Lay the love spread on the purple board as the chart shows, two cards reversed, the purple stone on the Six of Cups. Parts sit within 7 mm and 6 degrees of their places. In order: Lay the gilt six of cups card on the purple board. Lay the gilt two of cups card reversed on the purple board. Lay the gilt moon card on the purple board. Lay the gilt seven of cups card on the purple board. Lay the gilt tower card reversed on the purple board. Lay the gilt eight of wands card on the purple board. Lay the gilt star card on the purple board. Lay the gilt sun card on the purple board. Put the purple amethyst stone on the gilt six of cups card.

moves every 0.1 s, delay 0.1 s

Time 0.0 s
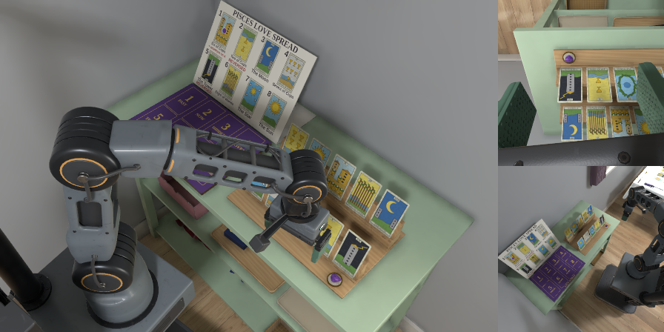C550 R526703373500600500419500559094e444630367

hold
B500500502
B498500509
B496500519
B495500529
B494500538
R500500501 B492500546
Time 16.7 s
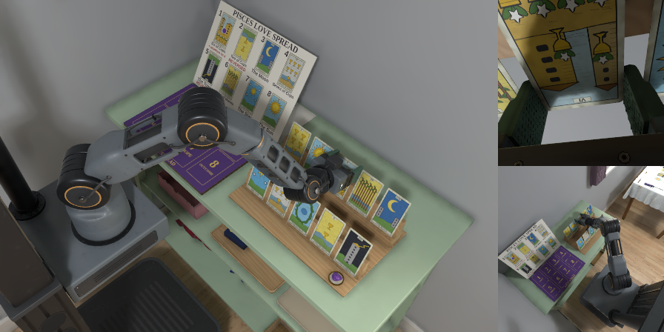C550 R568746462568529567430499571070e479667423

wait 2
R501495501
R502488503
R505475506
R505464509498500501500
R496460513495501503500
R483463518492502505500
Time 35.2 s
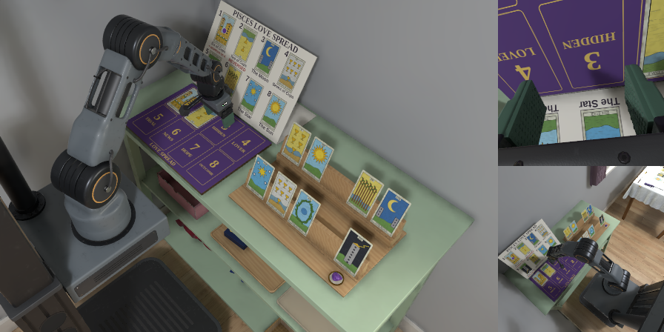C550 R484759516519597512433504574074e441650460

R547484472508501488500
R547484471508501488500
R547483470507501488500
R547483471508502488500
R547483471508501488500
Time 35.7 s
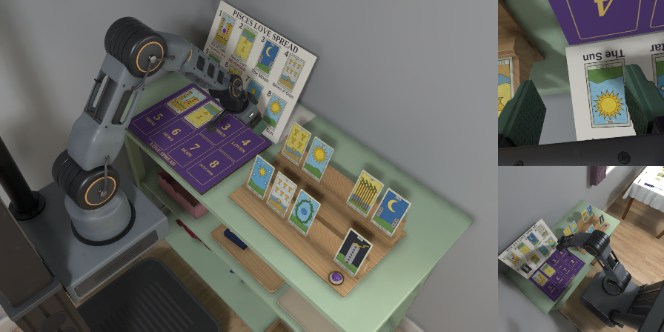C550 R509751501539588525436507577074e446644448

R547483470508501489500
R547483470508501489500
R547482469508501489500
R547482469508500489500
R547482469508500490500
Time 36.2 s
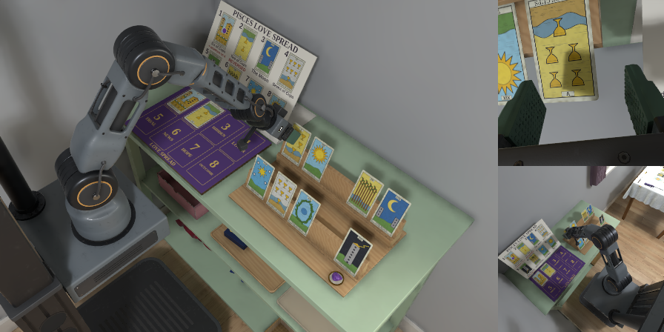C550 R532742485556574537438507578074e452644438

R547483468508500490500
R546483468508499490500
R545483468508499490500
R545485467509499491500
R545486467509499491500
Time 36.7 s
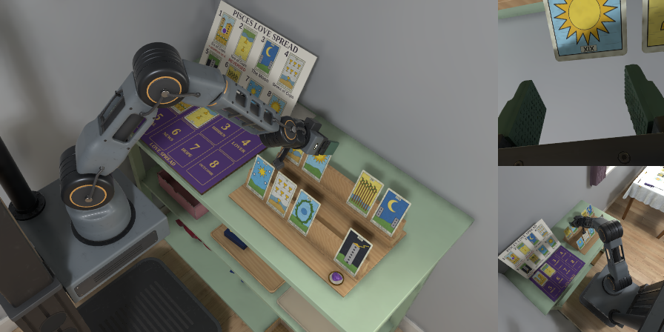C550 R556734469566557549438505578074e462648429

R544487466509498491500
R543488466508498491500
R542489465508498491500
R541491465509498492500
R541493464510497492500
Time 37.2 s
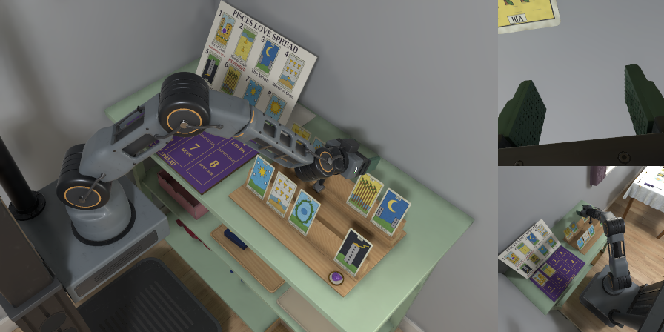C550 R577728453571540558436503576074e471657421

R539497463510497491500
R538502462510497491500
R530509466509497492500
R520518473506498494500
R508525481504499496500
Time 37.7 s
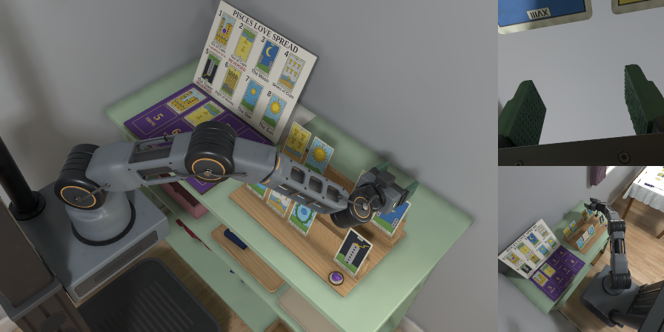C550 R595730434571520568431500572074e484678409

R499529488
R496527492501500499500
R496520496
R497512498
hold
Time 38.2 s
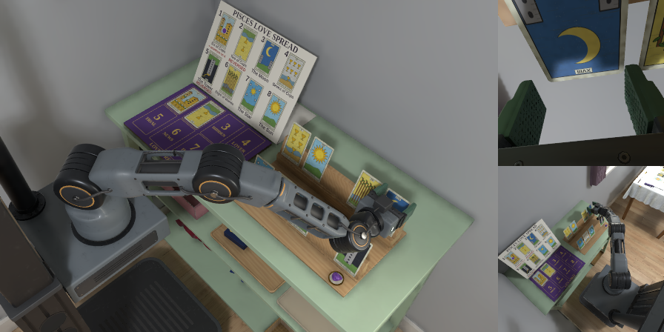C550 R595743429571516568431500572074e488690405

hold
hold
R500501501498500501500
R501503502497499503500
R501504504496499505500
R502505504495499506500
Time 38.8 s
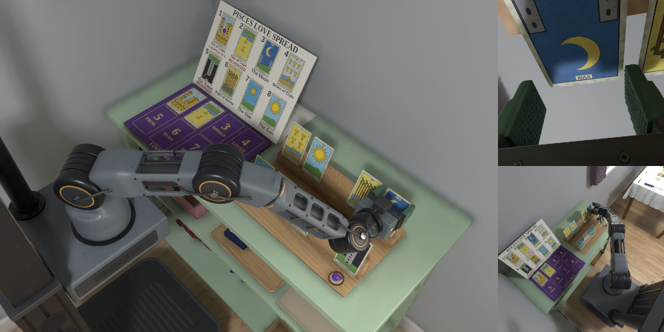C550 R595744429570520569430500571074e488690406

R502504504496500506500
R503504503497500505500
R504504504
R504504504
R503503504499500500500
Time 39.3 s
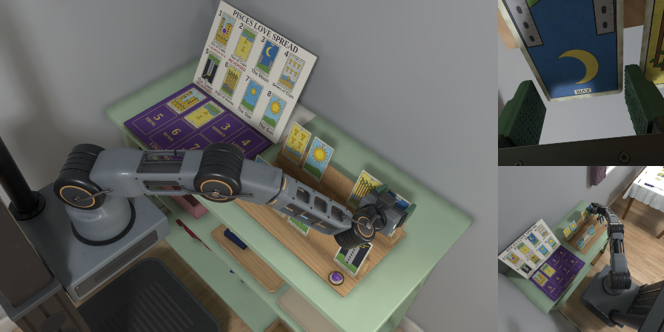C550 R596746431568529568430498571074e488691407

R502501502
R501500501
hold
hold
R500500500500500500495
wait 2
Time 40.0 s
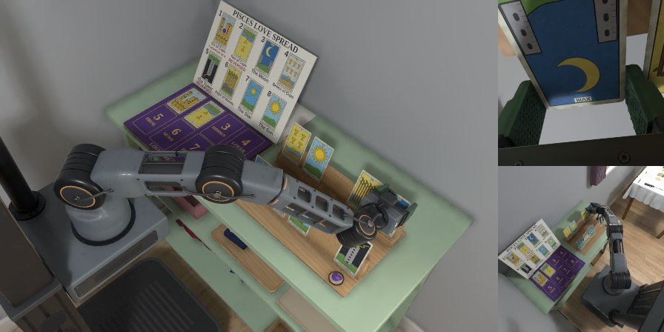C550 R597747432568530567430499571074e488693407

hold
hold
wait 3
R501495501
R503488503
R505474506
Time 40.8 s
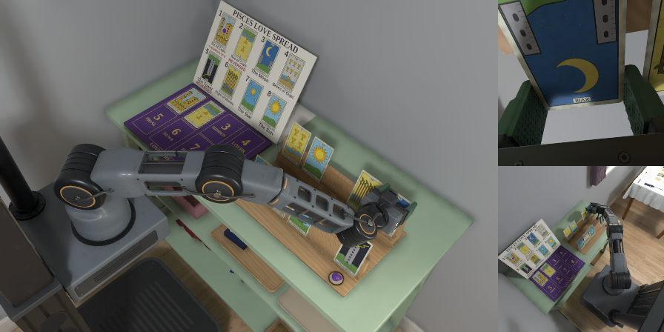C550 R598745433568530567430499571070e488692408

R505463510
R496458514497501501500
R486460518494502503500
R475468526493503503500
R467481534493503503500
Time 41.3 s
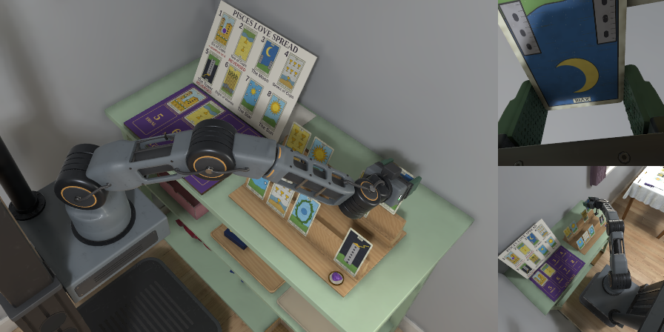C550 R593725441568536563432502573070e482672413

R464493540493503504500
R463499543494504504500
R463503544494503504500
R462504543494503504500
R462504542493502505500
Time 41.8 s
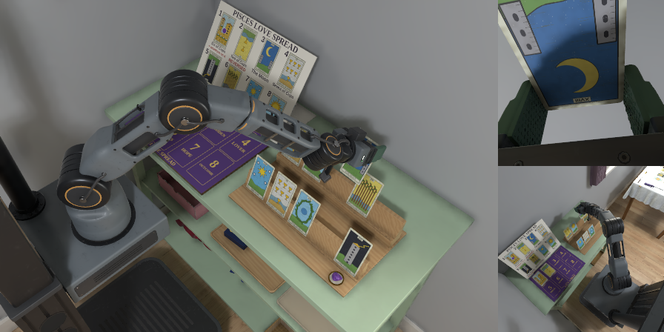C550 R576724461569546555436506576070e471656423

R461505542493502505500
R461506543494502505500
R461508542494502506500
R461509541493502506500
R460510540493501507500
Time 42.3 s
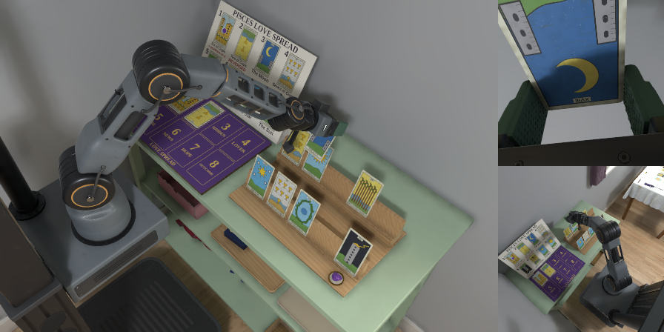C550 R554727485567560545439510578070e457646436

R458513539492501508500
R458514538492501509500
R456517536492500510500
R455518535492499511500
R454521533492499512500
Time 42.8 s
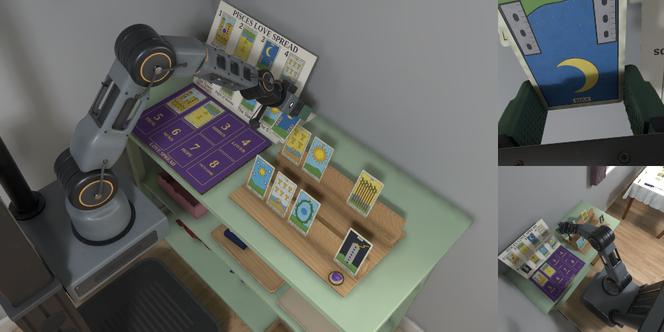C550 R531735504556576534438512577070e450645446

R454524531492499512500
R455528529492498513500
R457531527492498514500
R459535525493498514500
R461537523494498513500
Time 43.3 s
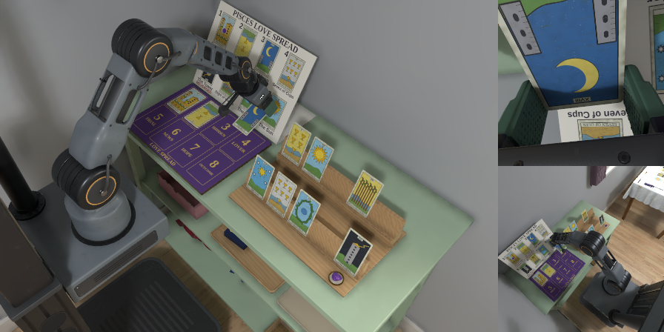C550 R508750519536591523434508574070e447651457

R463540522494498512500
R465541520494498512500
R471538517495498510500
R477533513496498509500
R483527509497499507500
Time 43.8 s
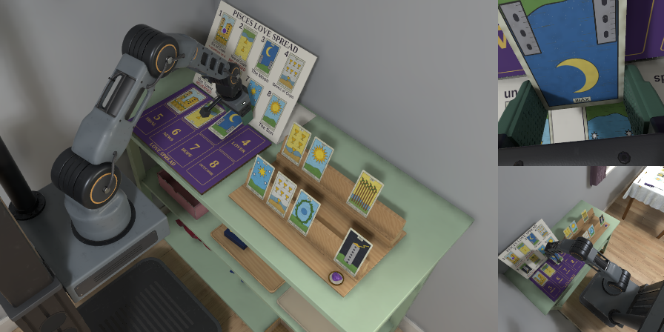C550 R491770528517598514430502572070e448663470

R489520506499499504500
R493512503500499502500
R497507502500500501500
R500503501
hold
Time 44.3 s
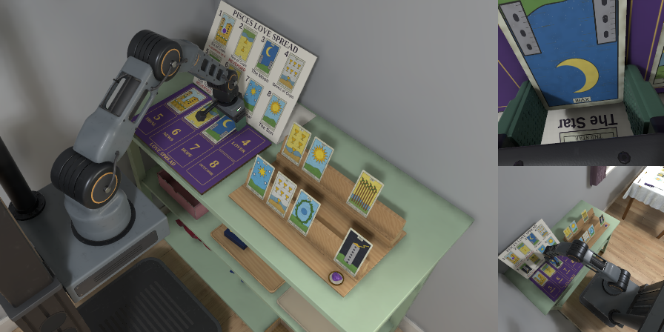C550 R488776530513598512430500571070e449667473

hold
R500500500500500500503
hold
R500499500
R501494498
R503487495502500498500
